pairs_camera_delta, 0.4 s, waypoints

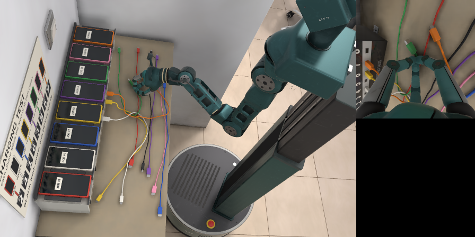R -172 -129 1430, -66 28 70, 73 45 52, 0, tips 0 -7 153, 7 4 152, -6 4 152. Base. Camera 1228, 17 -47 -87

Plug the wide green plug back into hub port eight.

position x=+15 y=+1 z=+3 rotation rx=+0.0 ry=+0.3 rz=+0.0 grip=+1 thumb thumb_x=+0 thumb_y=+9 thumb_z=-4 index index_x=-10 index_y=-5 index_z=-5 middle middle_x=+9 middle_y=-5 middle_z=-5 | base forward=+0 left=+0 turn_left=+0.0
